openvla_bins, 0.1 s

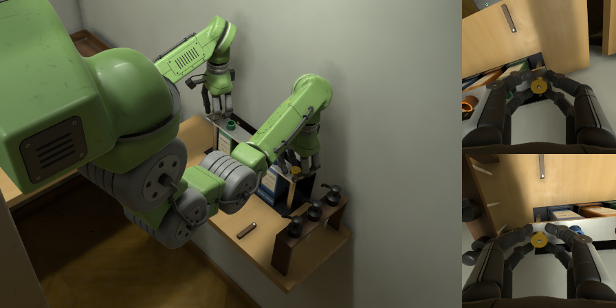R 165 42 1288, -5 70 71, -64 -57 52, 18, tips 19 -17 147, 18 18 147, -18 17 147, -18 -17 147. L -42 -119 1435, -4 71 71, -40 -66 64, 18, tips 18 17 146, 18 -17 147, -18 -17 147, -18 18 147. Base. Camera 1089, 5 -71 -71

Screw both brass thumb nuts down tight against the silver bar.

128 128 128 130 99 99 37 128 128 128 128 128 128 128 128 128 128 128 128 128 128 128 130 98 97 37 128 128 128 128 128 128 128 128 128 128 128 128 128 128 128
